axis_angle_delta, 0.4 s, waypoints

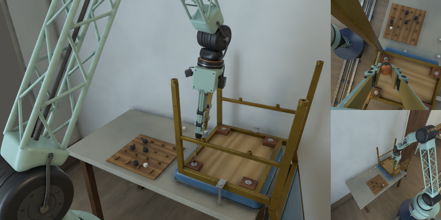R 399 -519 284, 2 11 -99, 77 -63 -6, 31. Base. Camera -447 -189 803, 87 -20 -44, -25 -97 -6

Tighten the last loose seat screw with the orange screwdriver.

position: -0.2 0.3 -0.3; rotation: 0.03 0.14 -0.99 36.2; gripper: 0.0
base: 0.0 0.0 0.0
